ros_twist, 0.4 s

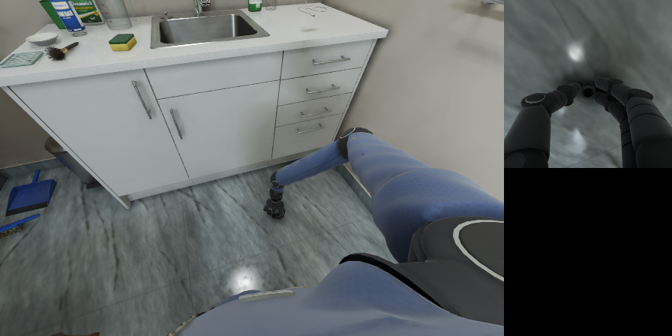R 641 -339 24, -2 -3 -100, -57 -82 4, 23, tips 0 -24 177, 15 21 178, -15 22 178. Base. Head -18 50. Camera 129 -28 1188, 61 -19 -77, -30 -95 0

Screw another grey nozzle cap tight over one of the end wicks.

twist: {linear: {x: -0.003, y: 0.002, z: 0.017}, angular: {x: -0.14, y: -0.14, z: 0.00}}
gripper: {position: 0.018}
thumb: {thumb_x: 0.000, thumb_y: -0.005, thumb_z: 0.000}
index: {index_x: 0.000, index_y: -0.014, index_z: 0.000}
middle: {middle_x: 0.000, middle_y: 0.004, middle_z: 0.000}
cmd_vel: {linear: {x: 0.000, y: 0.000}, angular: {z: 0.000}}
head: {pan: 0.00, tilt: 0.00}
